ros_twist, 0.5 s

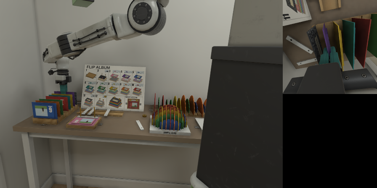R 937 223 79, -3 2 -100, -84 55 3, 7. Base. Camera -217 330 372, 84 -49 -25, -49 -87 4

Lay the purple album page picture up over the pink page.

twist: {linear: {x: -0.015, y: -0.015, z: 0.137}, angular: {x: -0.10, y: -0.17, z: 0.00}}
gripper: {position: 0.000}
cmd_vel: {linear: {x: 0.000, y: 0.000}, angular: {z: 0.000}}
